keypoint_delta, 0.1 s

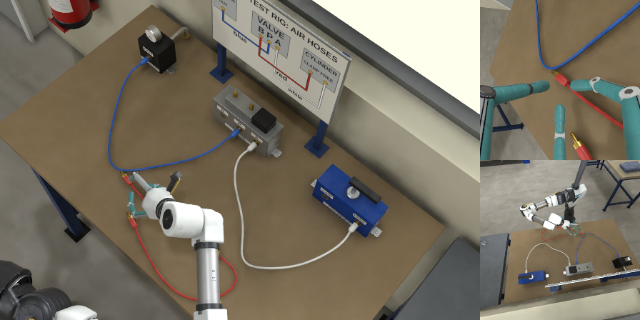R -235 1497 684, -48 65 59, 42 76 -50, 34, tips 0 -23 199, 20 12 200, -20 12 199. Base. Camera 1556, 3 89 46, 100 -3 0

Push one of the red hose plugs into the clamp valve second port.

R500503500498497502502503497i500500500m500500500 B500500500
